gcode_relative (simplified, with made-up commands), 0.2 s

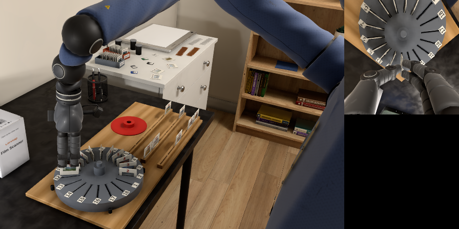R 690 247 103, 4 8 -100, -77 64 2, 0, tips 0 -11 176, 15 9 178, -15 8 178. Camera 64 755 700, 45 -74 -50, -83 -55 7

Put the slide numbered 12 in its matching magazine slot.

G91 G1 X-1.7 Y-1.7 Z-4.0
